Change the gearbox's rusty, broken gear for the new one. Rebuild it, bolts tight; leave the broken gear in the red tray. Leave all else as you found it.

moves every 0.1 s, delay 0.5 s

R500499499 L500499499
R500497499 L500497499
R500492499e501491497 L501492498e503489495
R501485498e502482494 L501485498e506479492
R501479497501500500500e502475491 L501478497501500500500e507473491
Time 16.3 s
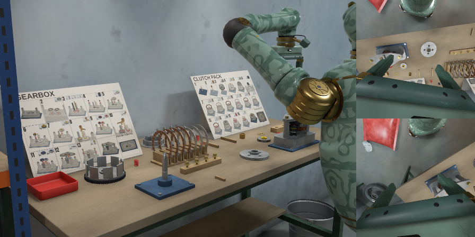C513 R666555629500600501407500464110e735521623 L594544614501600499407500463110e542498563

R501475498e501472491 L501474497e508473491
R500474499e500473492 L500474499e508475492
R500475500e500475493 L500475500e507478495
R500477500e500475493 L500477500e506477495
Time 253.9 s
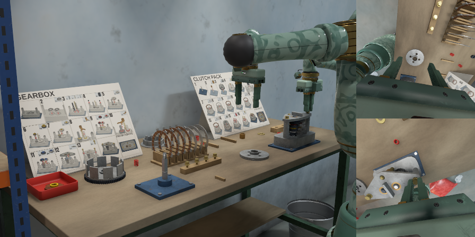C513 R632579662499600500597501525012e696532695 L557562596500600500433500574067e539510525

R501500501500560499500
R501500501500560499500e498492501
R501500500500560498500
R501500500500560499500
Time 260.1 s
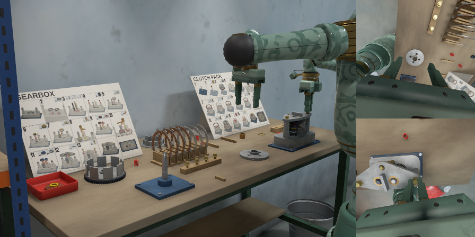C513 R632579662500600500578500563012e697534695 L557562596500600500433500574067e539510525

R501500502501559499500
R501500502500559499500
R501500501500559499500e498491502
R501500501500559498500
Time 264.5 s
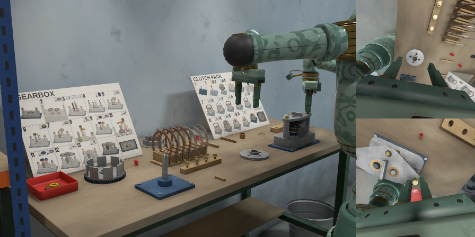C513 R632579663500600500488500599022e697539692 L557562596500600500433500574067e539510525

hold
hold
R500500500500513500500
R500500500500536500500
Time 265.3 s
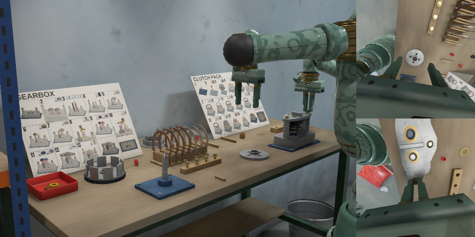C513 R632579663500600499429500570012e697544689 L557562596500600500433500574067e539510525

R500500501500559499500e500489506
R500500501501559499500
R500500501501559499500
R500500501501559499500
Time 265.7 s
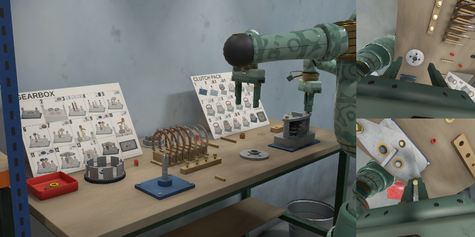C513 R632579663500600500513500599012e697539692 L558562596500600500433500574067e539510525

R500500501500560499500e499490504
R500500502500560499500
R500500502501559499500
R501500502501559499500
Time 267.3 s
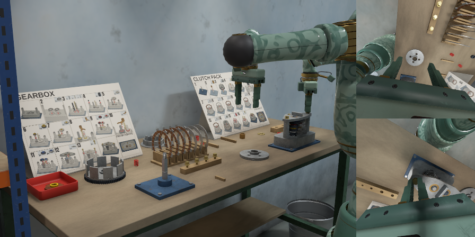C513 R631580663500600500464500407012e695520699 L557562596500600500433500574067e539510525

hold
hold
R501501500500499500510
hold
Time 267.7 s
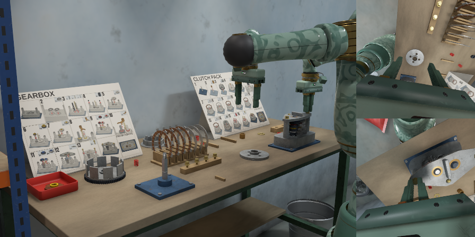C513 R632580663500600500406500465012e694516700 L557562596500600500433500574067e539510525

hold
hold
R500499499500496500500
R500499499500476500500e500507499
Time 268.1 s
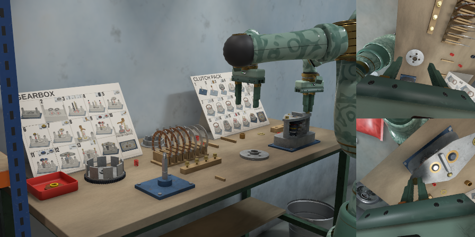C513 R632580663500600500406500467016e694516700 L557562596500600500433500574067e539510525

R500499500500454500500
R500500500500443500500
R500500500500441501500
R501500499500441501500
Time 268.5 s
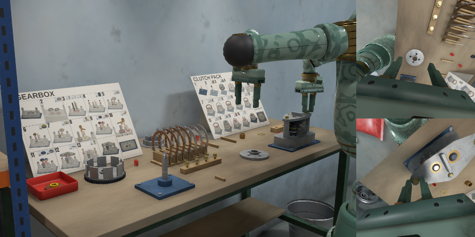C513 R632580663500600500408500461022e694516700 L557562596500600500433500574067e539510525

R501499500500441501500e502511497
R500499500500441501500
R500500500500441501500
R500500500500441500500
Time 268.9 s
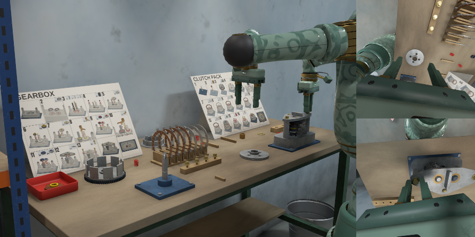C513 R632580663500600500467500406022e695520699 L557562596500600500433500574067e539510525

R501500500501441500500e501512497
R500499499500441501500
R500499499500441501500
R500499500500441501500
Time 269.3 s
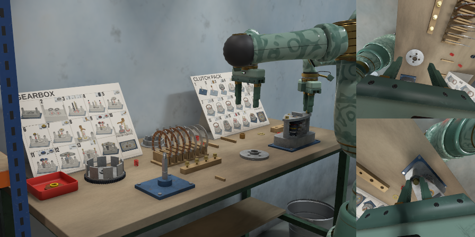C513 R632580663500600500541500409022e696524698 L557562596500600500433500574067e539510525

R501500500500441501500e502512496
R501500500500441501500
R500500500500441501500
R500499500501441501500e500512494
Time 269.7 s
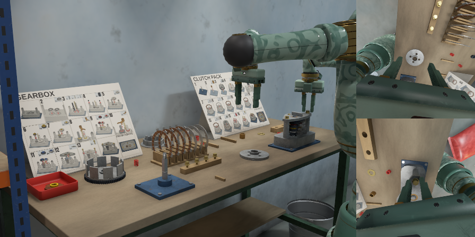C513 R632580663500600500596500473022e696528697 L557562596500600500433500574067e539510525

R501499499500441501500
R501500499500441500500
R500500500500441500500e500514494
R500499500500441501500
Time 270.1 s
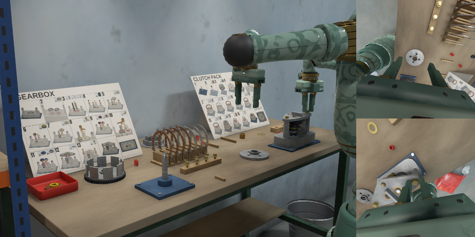C513 R632580663500600500583500556022e697533695 L557562596500600500433500574067e539510525

R501500499500441501500
R501500500500441501500
R500500500500445500478e499514492
R500500500500465500500
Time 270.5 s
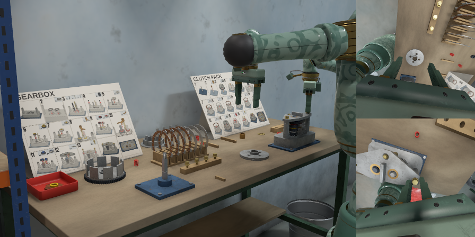C513 R632579663500600500499500600022e697538693 L557562596500600500433500574067e539510525

hold
hold
R500500500500504500500
R500500500500524500500
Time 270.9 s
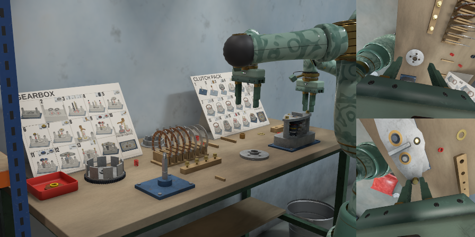C513 R632579663500600500427500568012e697544690 L557562596500600500433500574067e539510525

R500500500500546500500
R500500500500557500500e500488507
R500500500501559499500
R500500500500559499500
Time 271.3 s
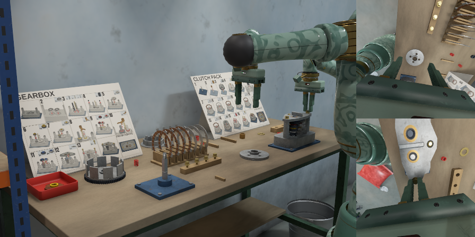C513 R632579663500600500425500566012e697545689 L557562596500600500433500574067e539510525

R500500501500560499500e500488505
R499500501500560499500
R499501501501559499500
R500501502501559499500
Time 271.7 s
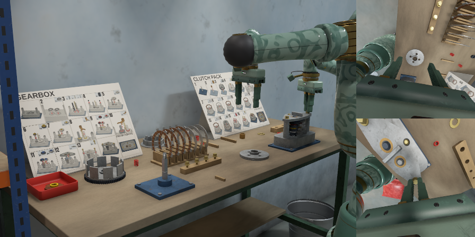C513 R632579663500600500491500600012e697540692 L558562596500600500433500574067e539510525

R500501502501559499500e499490504
R500501502501559499500
R500501502501559499500
R500501502501559499500
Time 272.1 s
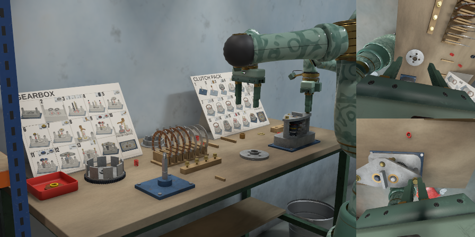C513 R632580662500600500571500571012e697534695 L558562596500600500433500574067e539510525

R501501502500559499500
R501501502500559499500e499492503
R501501502500559499500
R501501502500559499500
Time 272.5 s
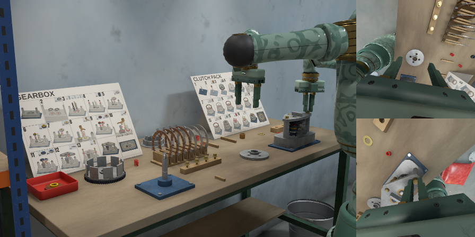C513 R631580662500600500598500481012e696529696 L557562596500600500433500574067e539510525

R502501502500559498500
R502502501500560498500
R502502501500559498500e498492501
R502502501500559499500
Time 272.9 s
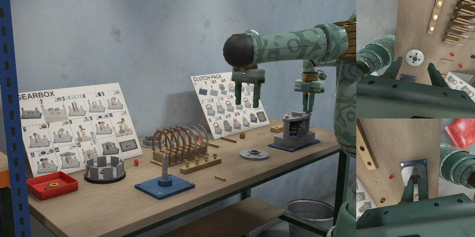C513 R631580663499600500558500418012e696525698 L557562596500600500433500574067e539510525

R502502500500559499500
R502502500500559498500
R502502500500555498500
R501502500500535499500
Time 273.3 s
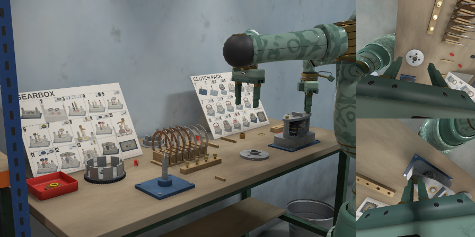C513 R631580663500600500474500403012e695521699 L557562596500600500433500574067e539510525

R501502500500513500500
hold
hold
R501502500500500500510
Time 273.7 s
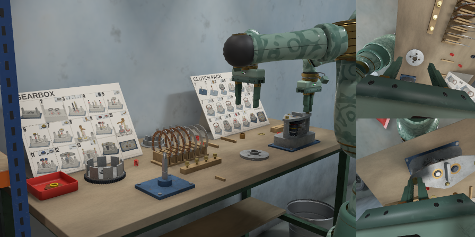C513 R631580663500600500408500462012e694516699 L557562596500600500433500574067e539510525

hold
hold
R500499499500499500500
R500499499500486500500e500505499
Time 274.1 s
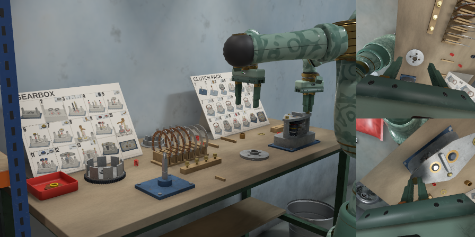C513 R632580663500600500406500467014e694516700 L557562596500600500433500574067e539510525

R500499500500463500500
R501500500500447500500
R501500500500442501500
R501500499500441501500
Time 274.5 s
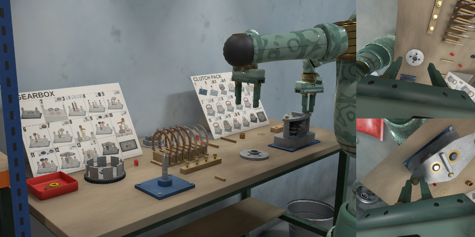C513 R632580663500600500406500465022e694516700 L557562596500600500433500574067e539510525

R500499500500441501500e502512498
R500499500500441500500
R500500500500441500500
R500500499500441501500
